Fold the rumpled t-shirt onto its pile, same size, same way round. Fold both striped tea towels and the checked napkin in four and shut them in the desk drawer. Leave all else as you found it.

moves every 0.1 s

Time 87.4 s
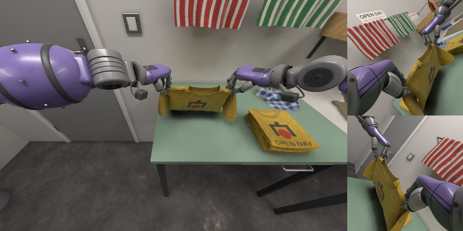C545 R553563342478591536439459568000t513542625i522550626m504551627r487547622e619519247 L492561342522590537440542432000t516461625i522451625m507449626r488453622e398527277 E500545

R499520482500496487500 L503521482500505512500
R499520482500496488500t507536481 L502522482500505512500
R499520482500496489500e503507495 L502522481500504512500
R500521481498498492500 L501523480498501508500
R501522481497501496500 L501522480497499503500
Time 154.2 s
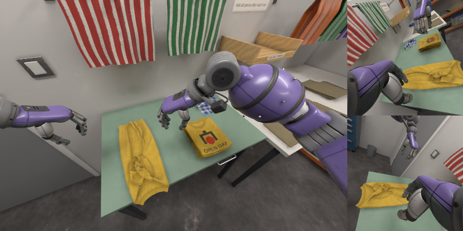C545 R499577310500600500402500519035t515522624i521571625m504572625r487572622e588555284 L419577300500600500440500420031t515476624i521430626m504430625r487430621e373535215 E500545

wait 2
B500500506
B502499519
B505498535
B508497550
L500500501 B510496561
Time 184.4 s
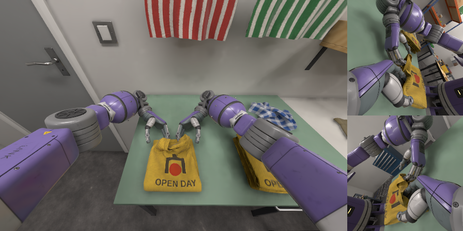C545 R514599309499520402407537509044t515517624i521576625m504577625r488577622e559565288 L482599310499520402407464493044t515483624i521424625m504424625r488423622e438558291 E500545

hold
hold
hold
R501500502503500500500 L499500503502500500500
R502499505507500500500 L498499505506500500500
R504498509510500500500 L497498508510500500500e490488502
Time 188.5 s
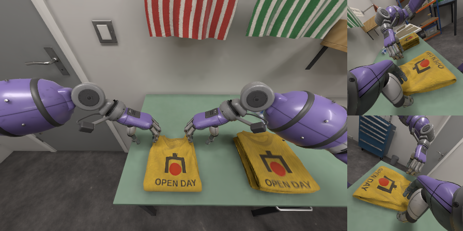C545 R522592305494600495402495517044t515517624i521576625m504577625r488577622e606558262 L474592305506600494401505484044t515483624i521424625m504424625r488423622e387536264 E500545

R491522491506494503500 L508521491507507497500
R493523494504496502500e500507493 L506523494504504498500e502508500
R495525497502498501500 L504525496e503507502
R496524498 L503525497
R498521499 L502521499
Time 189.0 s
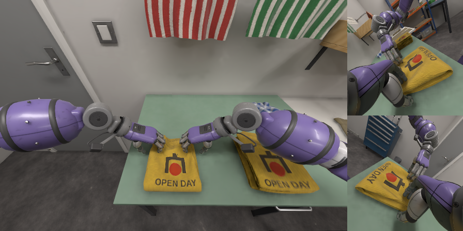C545 R518604302492600501401492510044t515517624i521576625m504577625r488577622e606563259 L477604302509600501401509492044t515483624i521424625m504424625r488423622e388542264 E500545

R499514499 L501514500
R500508500 L500507500
hold
Rm500500501
Li500500501
Rt500503500i500498501m500499501r500497500 Lt500497500i500502500m500502500r500503500
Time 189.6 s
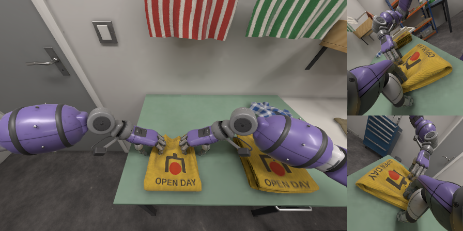C545 R518608302491600501401491510043t515517624i521576625m504576625r488577622e605564258 L478608302510600501401510492044t515483624i521424625m504424625r488423622e388543265 E500545

R499503500t500505500i500496500m500496500r500495500 L500504500t500495500i500504500m500504500r500506500
R498503500i500496500m500496500r500495500 L502504500i500505500
R498504500t500504500i500495500m500496500r500495500 L502504500t500496500m500504500r500506500
R499503500t500504500m500496500r500495500 L501504500t500496500i500504500m500504501r500506500
R498503500i500496500m500496500r500495500 L501504500i500504500m500503501r500506500
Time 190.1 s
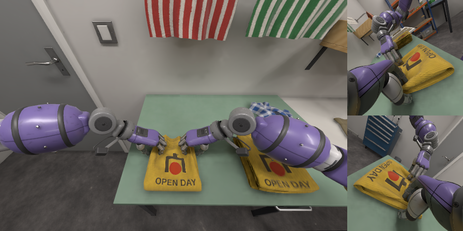C545 R517608302490600501401490510033t515523624i521571625m504571625r488570622e605565259 L479608302510599501401510492033t515477624i521429625m504429624r488431622e389543265 E500545

R498504500t500504500i500495500m500496500r500494500 L502504500t500496500i500504500m500503501r500506499
R498504500t500504500m500496500r500494500 L502504500t500496500i500504500m500504500r500506499
R498504500i501496500m500497501r500494500 L501504500t500496500i500504500m500504500r500506500
R498504500t500504500i501496500m500497501r500494500 L501504500t500496500i500504500m500504501r500505500
R499504500t500504500i500496500m500496501r500494500 L502504500t500496500i500504500r500505500
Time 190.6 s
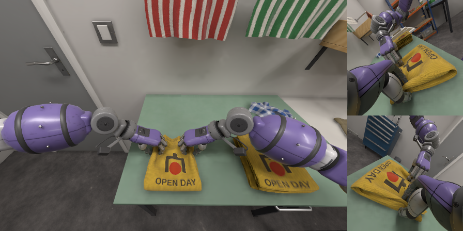C545 R515608302490600501401490510021t515528624i521564625m504564625r487561622e604566260 L481608302510599501401510492021t515472624i521435625m504436625r487439622e390544266 E500545

R499504500t500504500i500496500m500496500r500494499 L502504500t500496500i500504500m500504501r500506500
R498504500t500504500i500496500m500496500r500493499 L501505500t500495500i500503501m500504501r500506500
R498504500t499505500i500496500m500496500r500494499 L501505500t500495500i500503501m500504501r500506500
R498504500t500505500i500496501m500496501r500494500 L501505500t500495500i500504501m500504501r500507499
R498504500t500506500m500497501r500494500 L501505500t500494500i500505500m500505500r500507499
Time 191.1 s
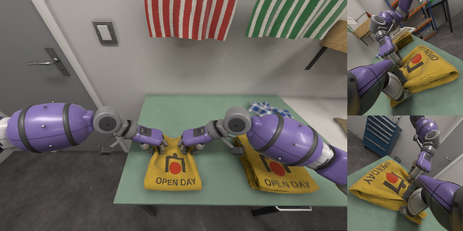C545 R513608302491600501401491510011t515532625i521558625m504558625r487554622e603566261 L482607303510599501401510492011t515468625i521442626m504442625r487447622e391544268 E500545

Rt500507499i500496500m500496500r500494500 L501505500t500493499i500506500m500505500r500507499
R499505500t500508499i500494500m500495500r500494499 Li500507500m500505500
Rt501508499i500494500 Lt500496498i500507499m500505500
Rt501503499i500494499m500496500 Lt500496499i500502499m500505500
Ri500499499m500495500 Lt501482495i499510496m500504498
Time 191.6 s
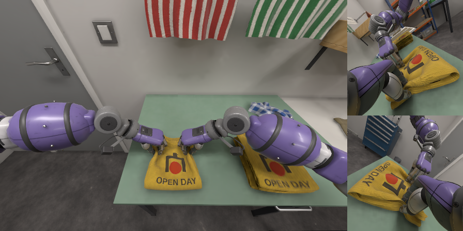C545 R513607303491600501401490510006t513532626i521554626m504553625r487548622e602566261 L483607303510600501401510492008t515469625i521446626m504446626r487452622e391544268 E500545

Rm500495500 Lt503468488i499517493m501506496
Rt502507498i500497499m500500499 Lt505459481i498523489m501509494
Rt503520494i500490497m501497498
Rt504532487i499483493m501493496 Li494520490
Rt506539482i498478490m501490495
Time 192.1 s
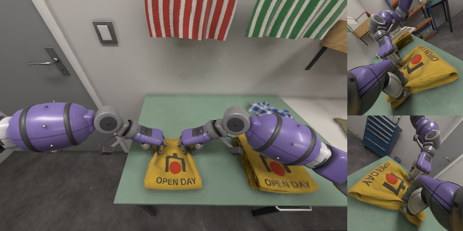C545 R513607303491600501401490510003t514534625i521553626m504553625r487548622e602566261 L482607303510600501401510492002t514465625i522448626m504447624r487452622e391544268 E500545

Li497522490m501509496
R502505499
R503502499t506538481i497478489m500489495 L499502500
R503498499 L499498500t505461481i497522489
R502492500 L499492500
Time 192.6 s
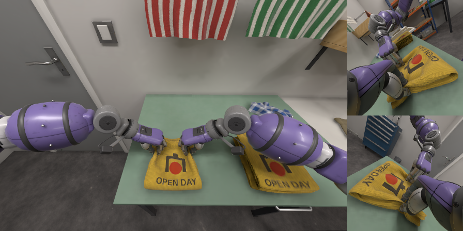C545 R513606302491600501401491510002t514535625i522553626m504553625r487548622e603566261 L482606302509600501401509492002t515465625i522448626m505447625r487452622e391543268 E500545

R502486500 L499486500
R501483500 L499483500
R501482500 L499482500
R501483500 L499483500
R501484500 L499484500e499490500
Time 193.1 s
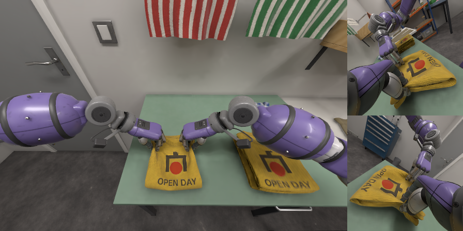C545 R514598302491600501401491510002t514535625i523553626m504553625r487548622e603563262 L482598302509600501401509492002t515464625i522448626m505447625r487452622e390540267 E500545

R501487500 L499487500
R501491500 L500491500
R500496500 L500496500
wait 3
R500500500
hold
hold
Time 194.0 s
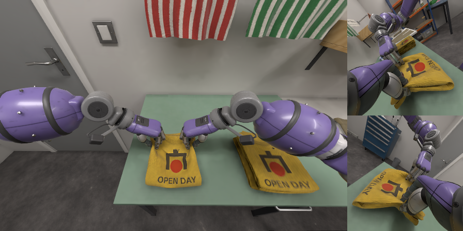C545 R514595302491600501401491510002t514535625i523553626m504553625r487548622e603561263 L481595302509600501401509492002t515464625i522448626m505447625r487452622e389538267 E500545

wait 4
R500499500 L500499500
R500493499 L500493499
R501485498 L501485499
R503477498 L502476498
R505471497 L505471497
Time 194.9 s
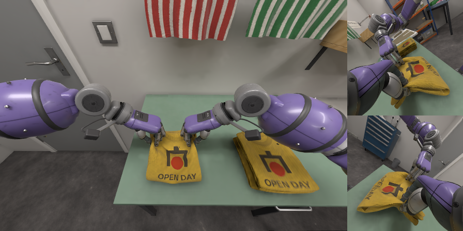C545 R514589302491600501401491510002t514535625i523553626m504553625r487548622e604559264 L482589302509600501401509492002t515464625i522448626m505447625r487452622e389536267 E500545

R508468496 L507468496
R510468496e508482500 L510469495e504484506
R514470496 L515470496
R519473496 L519473496
R524478496 L524477496
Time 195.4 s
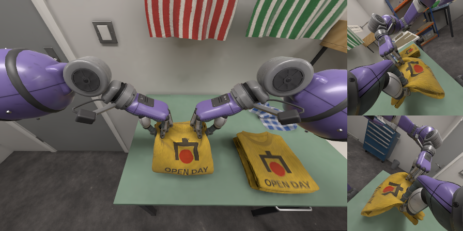C545 R522572299491600501401491510002t514535625i523553626m504553625r487548622e608551263 L490572299509600501401509492002t515464625i522448626m505447625r487452622e392529271 E500545

R528481497 L528480497
R530485498 L530485498
R530487499 L531487498e522487519
R531489498 L531489498
R532490498 L532490499
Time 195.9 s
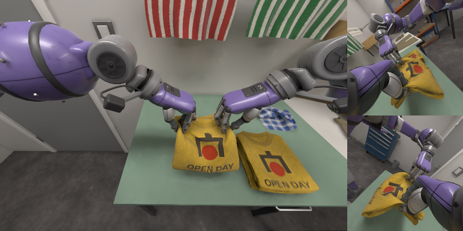C545 R538564298491600501401491510002t514535625i523553626m504553625r487548622e616544253 L506564298508600500401508492002t515464625i522448626m505447625r487452622e404522281 E500545

R533492499 L533492499
R534495499 L534494499
R534497498 L534497498e530492515
R533498498 L533498498e528492513
R534500498 L533499498e531495513
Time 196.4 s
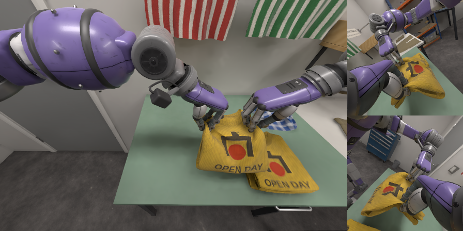C545 R556562297491600501401491510002t514535625i523553626m504553625r487548622e622538240 L524562297509600500401509492002t515464625i522448626m505447625r487452622e420518290 E500545

R535500499 L534500498e531495511
R534500499 L533501498
R534501498 L534501498
R533501498 L533500499
R534501499 L534500499
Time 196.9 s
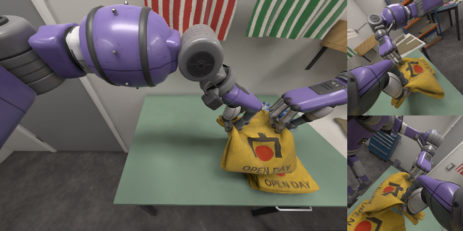C545 R574562296491600501401491510002t514535625i523553626m504553625r487548622e624532230 L541562297508600500401508492002t515464625i522448626m505447625r487452622e437517295 E500545

R534501499 L534501498e534498504
R534502498 L534502498e532497502
R534502498 L534502499e533499501
R534503499 L534502499e533502500
R534503500 L533502499e532501498
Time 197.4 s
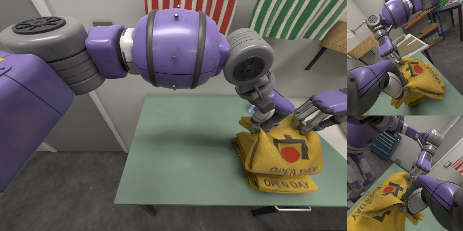C545 R592564296491600501401491510002t514535625i523553626m504553625r487548622e625528225 L559564296508600500401508492002t515464625i522448626m505447625r487452622e455517296 E500545

R532504499 L531504499e531501497
R527502498 L527503499
R519501499 L520501499
R509502500 L510502500
R503501500
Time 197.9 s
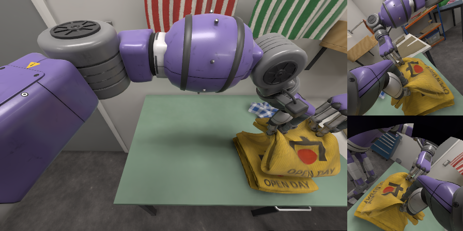C545 R602565295491600501401491510002t514535625i523553626m504553625r487548622e625528225 L570565296509600501401509492002t515464625i522448626m505447625r487452622e467518294 E500545

hold
hold
hold
hold
hold
